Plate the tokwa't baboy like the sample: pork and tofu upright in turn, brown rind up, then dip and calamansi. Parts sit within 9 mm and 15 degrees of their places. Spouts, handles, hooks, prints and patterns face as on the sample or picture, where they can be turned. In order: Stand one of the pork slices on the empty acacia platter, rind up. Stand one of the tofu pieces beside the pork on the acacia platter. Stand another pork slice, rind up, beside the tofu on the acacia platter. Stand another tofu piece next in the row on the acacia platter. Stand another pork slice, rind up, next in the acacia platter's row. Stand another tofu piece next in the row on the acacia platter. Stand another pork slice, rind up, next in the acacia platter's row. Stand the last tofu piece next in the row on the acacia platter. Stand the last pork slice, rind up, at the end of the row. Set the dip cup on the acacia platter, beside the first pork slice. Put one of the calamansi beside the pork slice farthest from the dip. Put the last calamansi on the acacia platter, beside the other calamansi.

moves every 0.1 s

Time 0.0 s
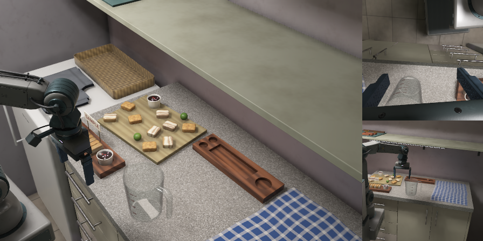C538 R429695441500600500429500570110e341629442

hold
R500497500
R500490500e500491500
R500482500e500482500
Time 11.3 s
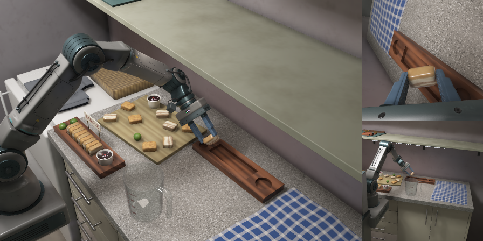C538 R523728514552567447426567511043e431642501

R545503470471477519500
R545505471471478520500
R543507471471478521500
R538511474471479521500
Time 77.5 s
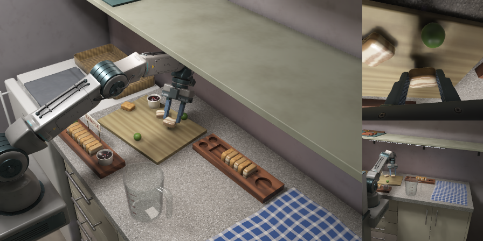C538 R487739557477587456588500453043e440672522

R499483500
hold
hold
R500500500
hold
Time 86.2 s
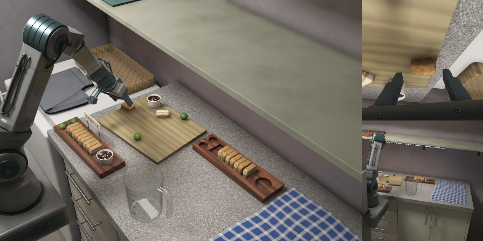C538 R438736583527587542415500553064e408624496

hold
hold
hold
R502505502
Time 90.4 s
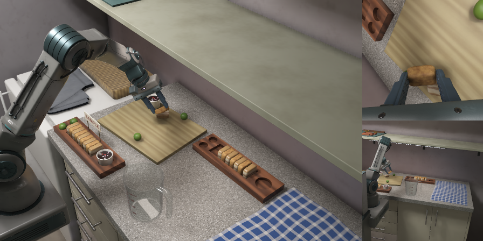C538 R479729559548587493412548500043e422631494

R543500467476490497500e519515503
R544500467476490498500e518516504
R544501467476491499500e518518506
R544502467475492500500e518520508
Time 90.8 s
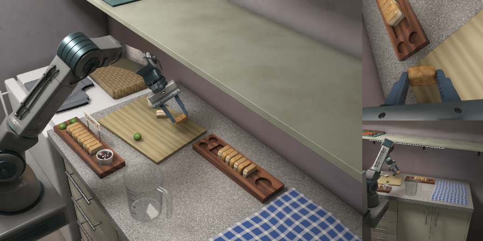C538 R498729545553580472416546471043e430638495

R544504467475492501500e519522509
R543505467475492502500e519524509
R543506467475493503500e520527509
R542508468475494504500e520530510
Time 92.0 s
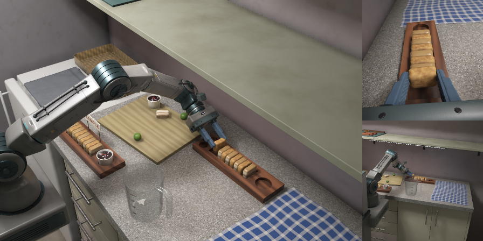C538 R530738521555550433423500436043e446663505

R500500500
hold
hold
R501503499
R502506498
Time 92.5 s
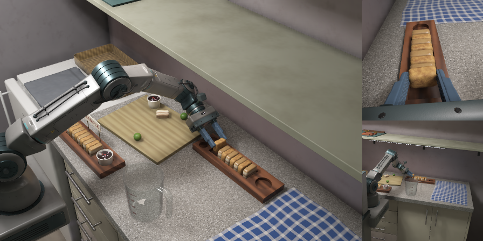C538 R531738521555550433423500436043e446663505

R503509497
R503510497
R502509498
R501506499
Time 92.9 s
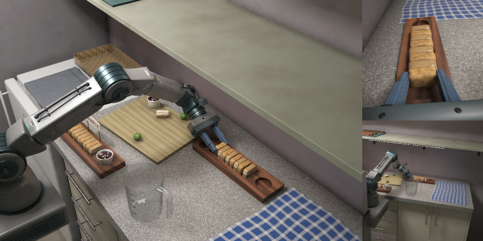C538 R532742520555550433423500436043e447666505

R500504499
hold
hold
R500500500
hold
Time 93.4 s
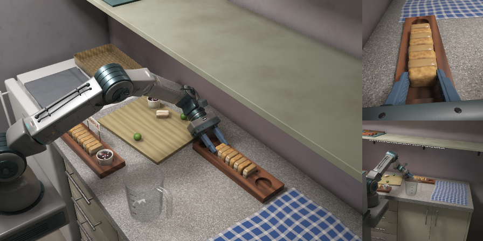C538 R532743520555550433423500436043e447666505

R500500500500500500521
hold
hold
hold
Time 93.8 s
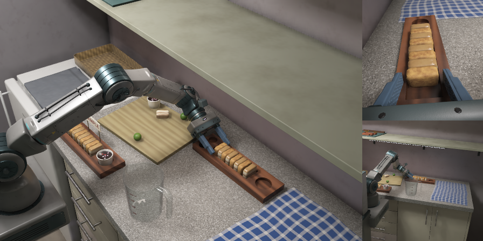C538 R532743520555550433423500436064e447666505

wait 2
R498496503
R495491506501501499500
R490484512504504497500
R486480516508508493500
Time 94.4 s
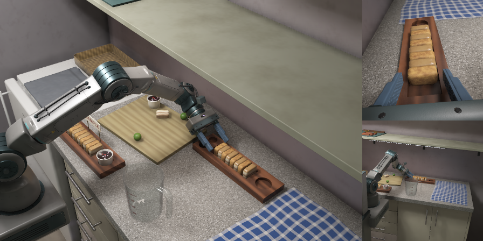C538 R530740522555551433422503438064e446664506

R483481521516515486500
R481485523523522480500e493494506
R480488526525526478500e494497507
R479491525525528478500
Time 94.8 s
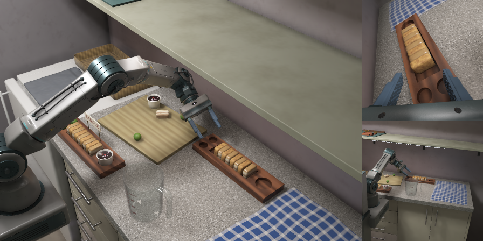C538 R522733531549557434413537468064e442661509

R479492526524529477500
R479493527523530477500
R479494527522530478500
R479495526521531478500
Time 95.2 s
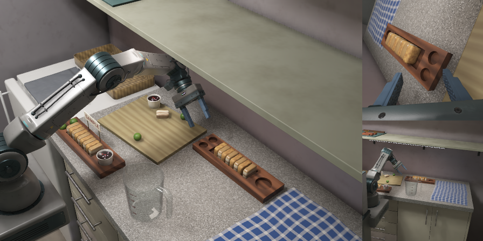C538 R513730542540565435428566521064e439661515

R479494526520532478500
R479495526520533478500
R479496526519534478500e494507513
R478497527517534479500e495510513
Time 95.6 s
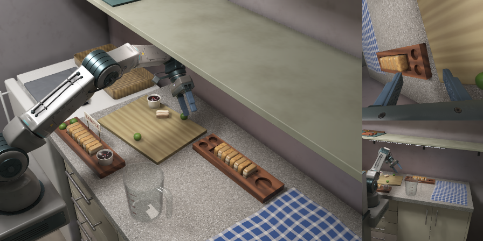C538 R504728553531572438471569566064e436663521

R478498527516535480500e494511516
R478499527515535480500e492510517
R479499526514536480500e492513517
R478500526513537480500
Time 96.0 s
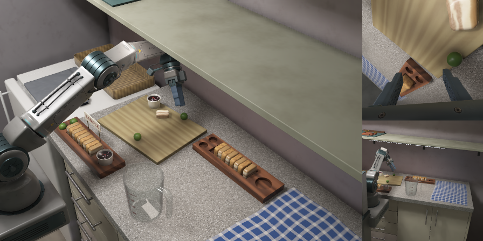C538 R495727564521578441528553580064e433668528

R478501526512538480500
R477503526511538481500
R478505525511538482500
R478507524510539482500
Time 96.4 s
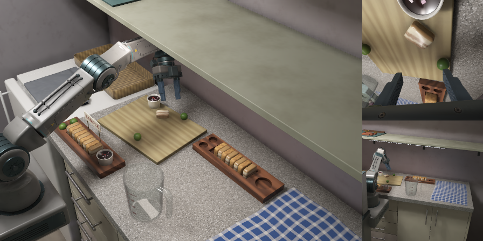C538 R486728575511583445578527557064e429674535

R478512521508540482500
R480517517506538484500
R487517509504530488500
R493513502503519492500
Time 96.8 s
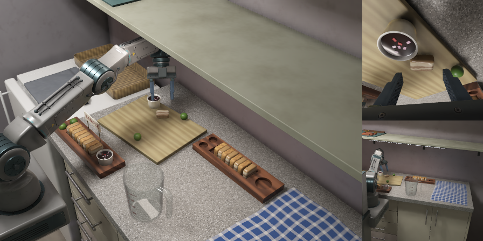C538 R478734582503586449599503510064e427680539

R497507499502509496500
R500502499501503499500
hold
hold
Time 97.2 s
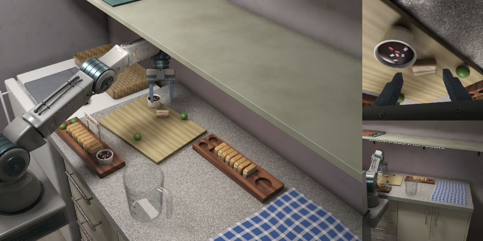C538 R477736582501587450600500502064e428679538

R501505498
R502512495500499500500
R503518491
R502519489e508492490
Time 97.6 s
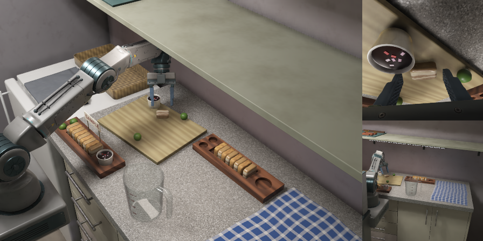C538 R478740580501587450600500503064e429677537

R501516491
R501511494
hold
R500501499
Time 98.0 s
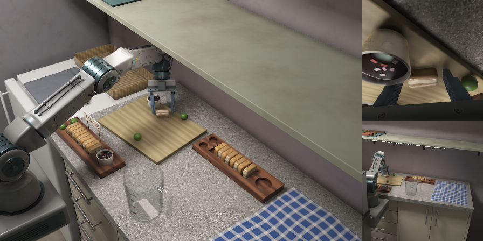C538 R478745577501587450600500503064e431676534

hold
hold
R500500500500500500480
hold
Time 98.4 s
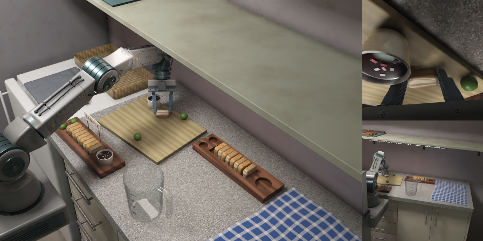C538 R478745577501587450600500503045e431676534

hold
hold
R500495500
R500486500
R499478500
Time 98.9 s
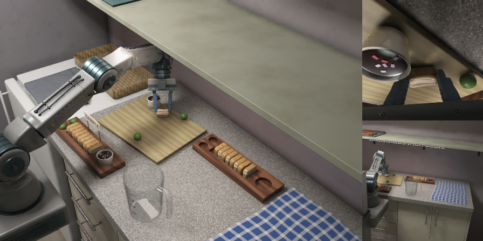C538 R478743577501587450600500503045e430675534

R499474499
R500478500
R500488500
hold
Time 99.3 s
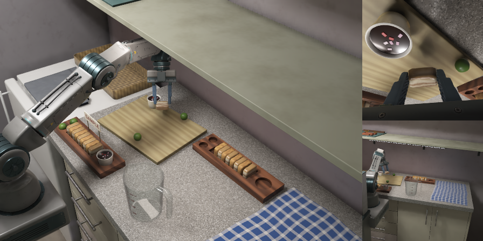C538 R478735577502587450600500503045e429672534

hold
hold
hold
R503496497499494502500
R506493493498487505500
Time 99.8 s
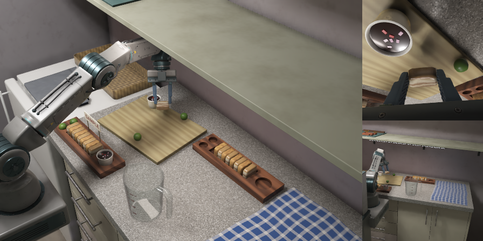C538 R479734577503586449600502509045e429672533

R511490487496476510500
R517491482494466514500
R520492478493461517500
R521494477491461518500e508490485
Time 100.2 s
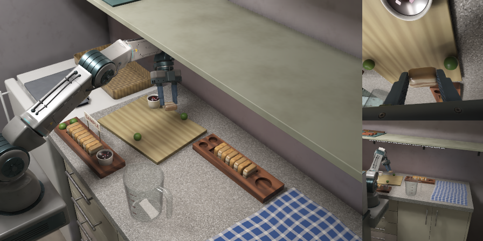C538 R486731569511583446582524552045e430667530

R521495477490462518500e509492485
R521497478489462519500e508493485
R521498478488462519500
R521498477487463519500
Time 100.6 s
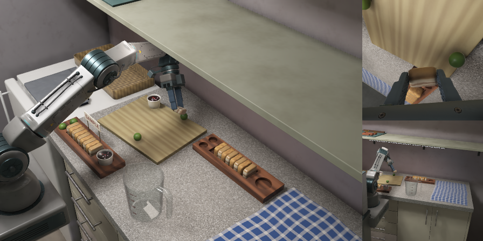C538 R495729560521578441534550579045e434664524

R521498477486464520500
R521499477485464521500
R520500478484465521500
R520500477483466521500
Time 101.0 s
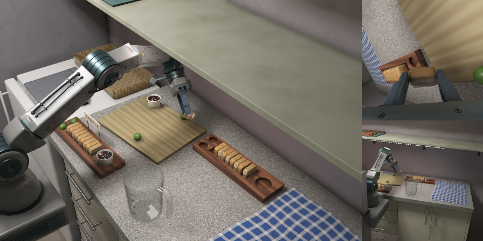C538 R503729551530572438477569569045e436662519

R521501478482466521500e508497486
R521502477481467521500e509498485
R521503477480468522500
R520503478479469522500
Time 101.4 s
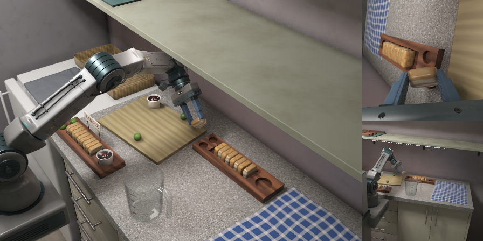C538 R512730541539565435431568527045e440661513

R520503478478469523500
R521504478478470523500
R521506477477471523500
R520507478476472523500
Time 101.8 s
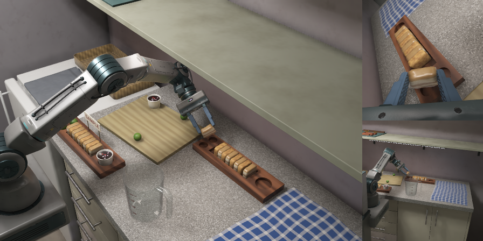C538 R521733532548558434413541474045e442661509

R519510479474473523500e508506489
R517512480475474522500
R513512485480480517500
R508508491487488511500
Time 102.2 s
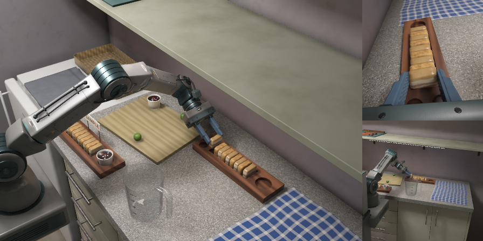C538 R527737525555551433421504439045e445663505

R503505497494494505500
hold
hold
R500500500
hold
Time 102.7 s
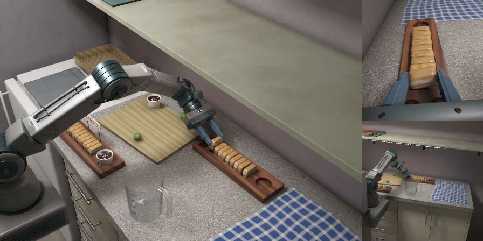C538 R528738524556550434423500436045e446663505

hold
R500502499500502500500
R501506498500505500500
R502509498
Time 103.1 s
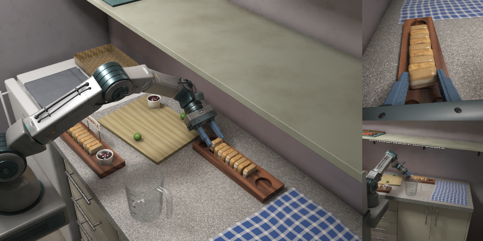C538 R528740524553550431421500439045e446665506

R502510498
R500508499
R500506499
R500504500
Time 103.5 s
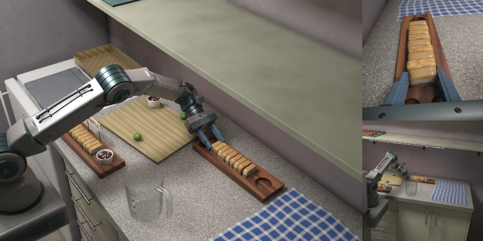C538 R528743523553550431421500439045e447668507

hold
hold
hold
R500500500500500500519
hold
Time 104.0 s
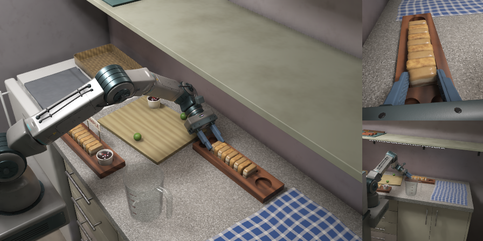C538 R528743523553550431421500439059e447668507

hold
hold
hold
R501500500
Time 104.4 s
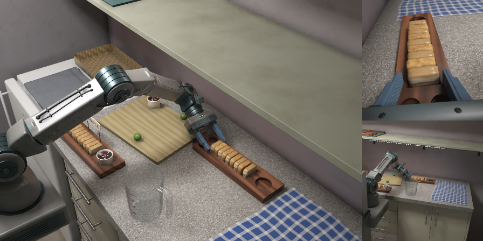C538 R528743523553550431421500439064e447668507

hold
R500500500
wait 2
R498496502
R496491505
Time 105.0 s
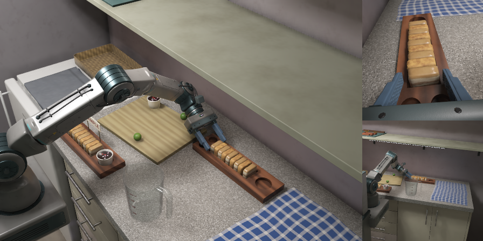C538 R528742524553550431421500439064e447668507

R490484513500499501500
R484479520501498502500
R474478528502495504500
R467480535503492505500e485476501
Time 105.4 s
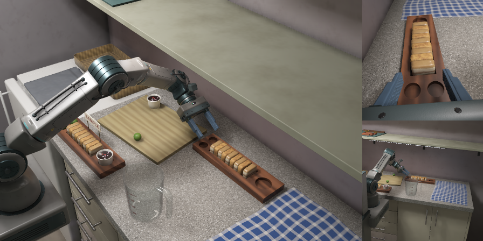C538 R520734533554553435424498435064e443661509

R463484539504491506500
R463487539504491506500
R462489539504490506500
R460490540504490505500
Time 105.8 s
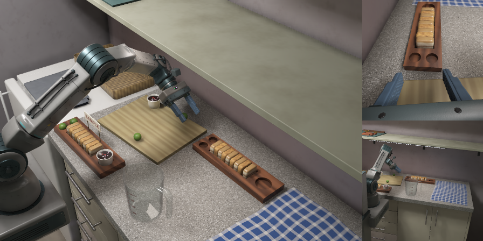C538 R504728550558561446434496425064e436653510

R460491539503490505500e486488506
R461492540503490505500e487491506
R462494540503490505500e487493508
R461495541504489505500e487494510
